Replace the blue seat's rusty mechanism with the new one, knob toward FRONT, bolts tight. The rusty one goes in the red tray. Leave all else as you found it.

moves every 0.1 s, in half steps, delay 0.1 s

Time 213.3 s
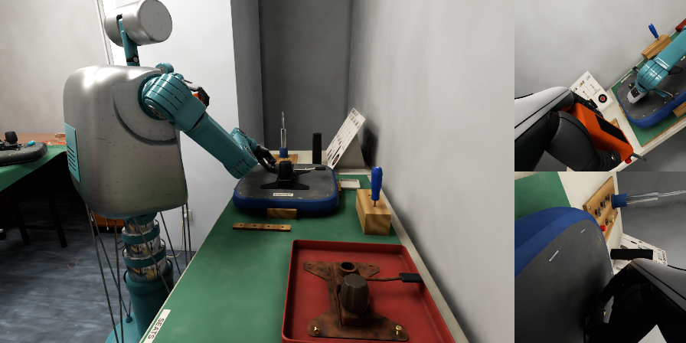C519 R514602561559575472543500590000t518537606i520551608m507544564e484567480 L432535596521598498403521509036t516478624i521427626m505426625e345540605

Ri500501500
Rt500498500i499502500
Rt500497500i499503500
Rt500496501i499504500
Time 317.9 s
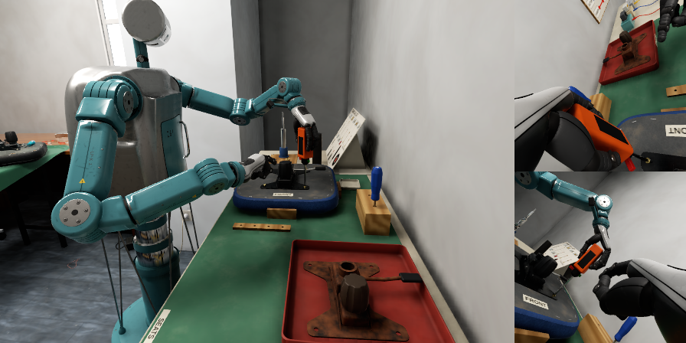C519 R505575454548574547552433553000t533578594i529610621m505540564e406568390 L539563505501600502450499586036t515479624i521428626m504427625e482540573

hold
hold
L501514503
hold
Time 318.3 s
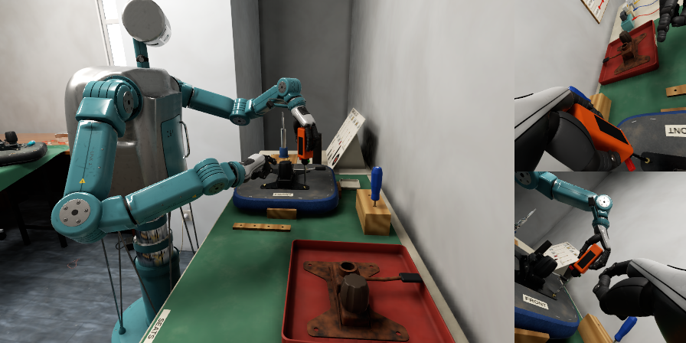C519 R505575454548574547552433553000t533578594i529610621m505540564e406568390 L539563505501600502450499586036t515479624i521428626m504427625e482540573

L499514502
hold
hold
hold
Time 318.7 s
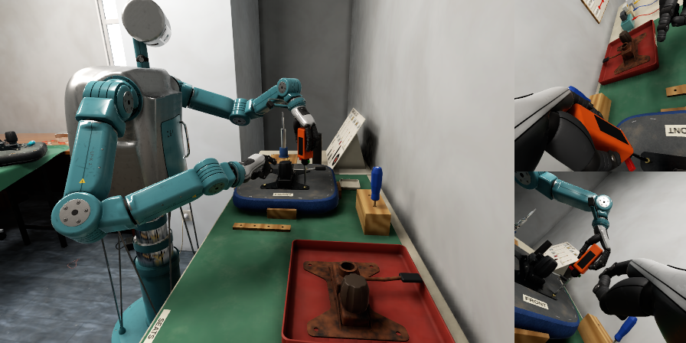C519 R505575454548574547552433553000t533578594i529610621m505540564e406568390 L539564505501600502449499586036t517479624i521428626m504427625e482540573

hold
L500514500
hold
hold
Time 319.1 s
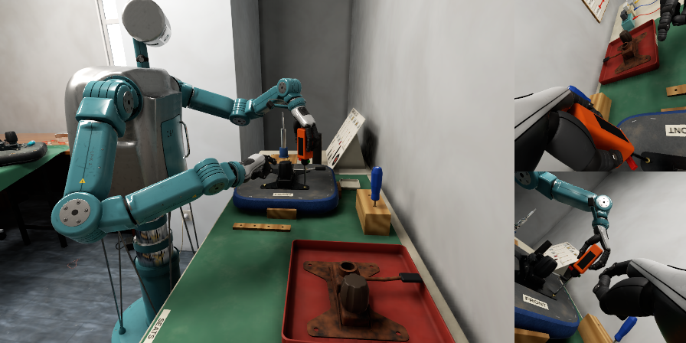C519 R505575454548574547552433553000t533578594i529610621m505540564e406568390 L540564505501600502449499586035t520479624i520428626m504429625e482540573

L499514502
Lt496470490m500504498
Lt492470490m500503499
Lt488471490m500502499
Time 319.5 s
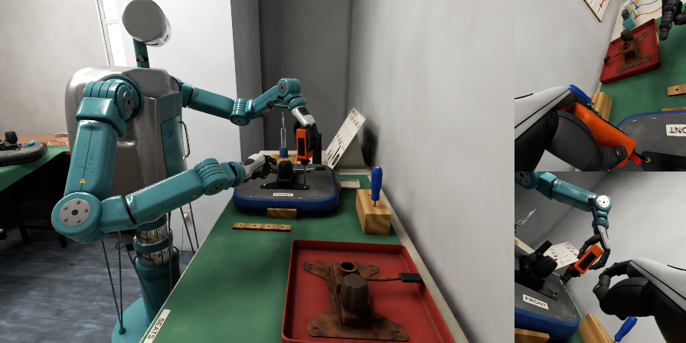C519 R505575454548574547552433553000t533578594i529610621m505540564e406568390 L540564505501600502448499585033t528477624i518427625m504431624e482540573

Lt485471491m501501500
hold
Lt483471490
L498512499t482471490i503524493
L498508499t481471490
L498506499502496501500t480470490
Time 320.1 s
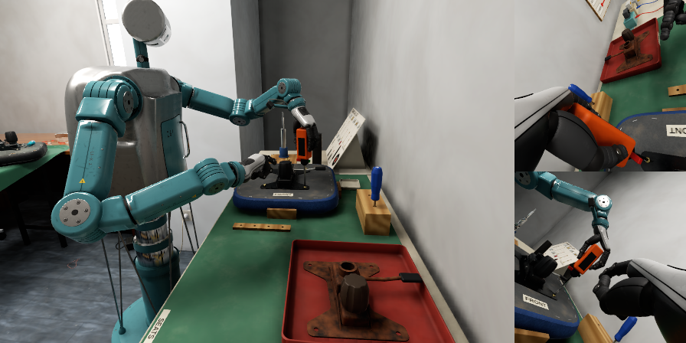C519 R505575454548574547552433553000t533578594i529610621m505540564e406568390 L540564505501600502447499585034t527478624i518427626m504431624e482540573

L498506499500482500500
L498506499500472500500
L500506500500470500500
L502506501502468501500t484470489
